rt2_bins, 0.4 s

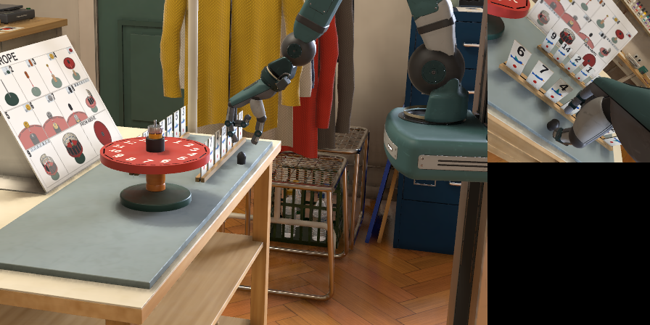R 459 -87 75, 0 1 -100, 97 -26 0, 19, tips 15 23 124, 16 70 126, 7 44 74. Camera 363 1689 541, 5 -96 -28, -100 -6 2

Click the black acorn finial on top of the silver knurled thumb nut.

0 128 128 121 128 128 128 205 128 128 128 128 128 128 128 128 128
